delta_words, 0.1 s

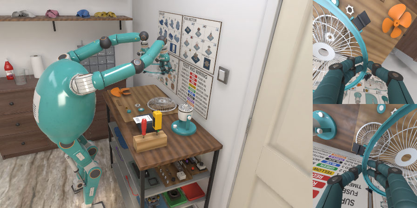R 93 508 1571, 19 98 8, -68 8 73, 7, tips 0 -12 145, 12 13 146, -12 11 147. L -66 503 1743, 8 98 20, -69 -9 71, 6, tips 0 13 145, 12 -12 146, -12 -10 147. Base. Camera 821, 1 44 90, 100 -3 0

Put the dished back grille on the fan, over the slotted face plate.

R right 0 tipaway 0 close 7t500511495i500491497m500489496 L right 0 tipaway 0 close 6t500490496i500509497m500510496 B495466497
